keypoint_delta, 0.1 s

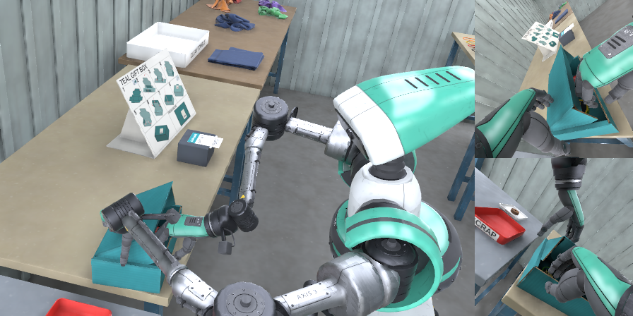R -75 798 880, -36 93 4, -92 -37 10, 15, tips 15 31 124, 21 62 125, 4 61 125, -12 63 122, -28 65 110. L -173 758 860, -8 99 8, 20 9 -97, 86, tips 15 3 125, 19 -100 124, 4 -96 126, -12 -98 122, -27 -97 106. Base. Camera 1683, 6 50 86, 99 -12 0

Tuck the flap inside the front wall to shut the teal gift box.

R518505498475493504471481504t499500500i500500500m500504501r500500500l500500500 L502511501504499502507503493t500500500i505506501m500500500r500500500l500500500 B500500500
